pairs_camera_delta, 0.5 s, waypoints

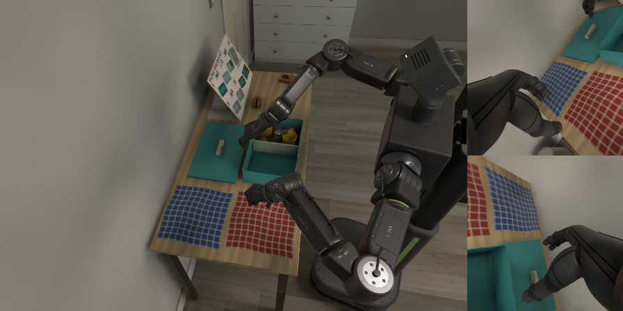R 76 -60 1323, -6 40 92, -92 35 -20, 78, tips 12 -6 104, 20 85 106, 5 84 105, -9 34 56, -18 33 50. L 87 153 1062, 8 63 77, 84 38 -39, 44, tips 13 -11 105, 20 -68 105, 6 -68 105, -9 -34 55, -18 -33 49. Base. Camera 1229, -7 -63 -77

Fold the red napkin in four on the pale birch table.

R: position x=+0 y=+0 z=+0 grip=+1 thumb thumb_x=+0 thumb_y=+0 thumb_z=+0 index index_x=+0 index_y=-1 index_z=+0 middle middle_x=+0 middle_y=+0 middle_z=+0 ring ring_x=+0 ring_y=+0 ring_z=+0 little little_x=+1 little_y=+0 little_z=+0 | L: position x=+1 y=-2 z=+0 grip=+1 thumb thumb_x=+0 thumb_y=-1 thumb_z=+0 index index_x=+0 index_y=+0 index_z=+0 little little_x=+0 little_y=+0 little_z=-1 | base forward=-2 left=+68 turn_left=-2.2
